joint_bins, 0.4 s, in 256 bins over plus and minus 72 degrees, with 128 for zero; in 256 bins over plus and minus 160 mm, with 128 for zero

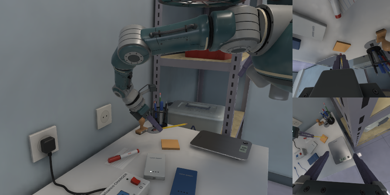R joints 75 36 -61 119 -98 89 59, 326 -38 293, 18 38 -90, 37 -88 -30, 80. L joints 67 77 -111 76 -29 49 -111, 299 322 92, 22 -60 -77, 94 34 0, 6. Torso joints 593. Camera -449 452 434, 96 -10 -28, -10 -99 2

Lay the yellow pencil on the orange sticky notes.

128 128 128 128 128 128 128 255 109 109 128 101 151 128 105 0 129
